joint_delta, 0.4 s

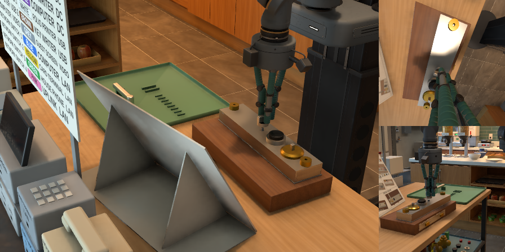R joints -50 18 35 111 -10 39 54, 467 305 937, 1 0 -100, -54 -84 -1, 12. Torso joints 813. Camera 1228 1229 1567, -44 -75 -49, -86 50 1

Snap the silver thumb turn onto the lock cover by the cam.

R498503518502507476510489
